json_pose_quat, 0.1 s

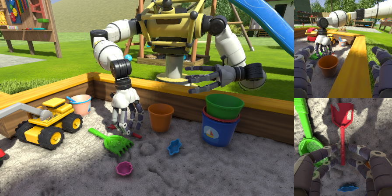R 902 63 92, -1 11 -99, -99 13 2, 37, tips 29 -32 235, 29 31 235, -29 32 235, -29 -31 235. L 607 301 333, 32 -93 -15, -94 -33 4, 202, tips 29 117 235, 29 -117 234, -29 -117 234, -29 117 234. Camera 1529 501 599, -81 -43 -39, -47 88 0
{"right": {"position": [0.902, 0.063, 0.092], "rotation": [0.033, -0.658, 0.751, 0.043], "gripper": 0.037, "thumb": [0.029, -0.032, 0.235], "index": [0.029, 0.031, 0.235], "middle": [-0.029, 0.032, 0.235], "ring": [-0.029, -0.031, 0.235]}, "left": {"position": [0.607, 0.301, 0.333], "rotation": [0.390, 0.627, -0.426, 0.522], "gripper": 0.202, "thumb": [0.029, 0.117, 0.235], "index": [0.029, -0.117, 0.234], "middle": [-0.029, -0.117, 0.234], "ring": [-0.029, 0.117, 0.234]}}

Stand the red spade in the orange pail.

{"right": {"position": [0.904, 0.087, 0.092], "rotation": [0.011, -0.659, 0.752, 0.004], "thumb": [0.029, -0.031, 0.235], "index": [0.029, 0.032, 0.235], "middle": [-0.029, 0.031, 0.235], "ring": [-0.029, -0.032, 0.235]}, "left": {"position": [0.607, 0.302, 0.333], "rotation": [0.389, 0.628, -0.425, 0.523]}}
